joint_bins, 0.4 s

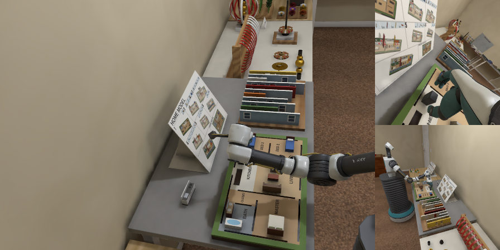R joints 32 31 78 -15 -106 79, 457 -565 112, -2 -7 -100, -17 -98 7, 53, tips 15 13 125, 24 80 125, 6 80 125, -10 41 62, -21 39 58. Torso joints 331. Base. Camera 539 447 1078, 9 -78 -62, -99 -2 -12

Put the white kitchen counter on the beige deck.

136 115 129 129 154 84 140 128 128 128 128 128 128 128 128 128 128 128 130 128 128 128 128 128 128 128
